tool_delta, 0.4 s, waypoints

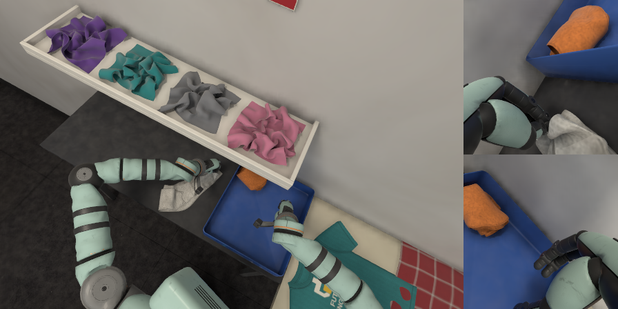R 256 824 199, 0 100 0, 46 0 89, 43, tips 12 11 105, 17 67 105, 3 67 105. L 38 942 400, 14 98 11, -79 18 -59, 0, tips 11 -46 99, 18 -37 102, 3 -47 105. Base. Camera 1776, 10 89 45, 99 -12 0

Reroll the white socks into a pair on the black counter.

R500500500500500500501t500500500i500500500m500499499 L500494505500500500500t505486491i498510494m501510495 B500500500
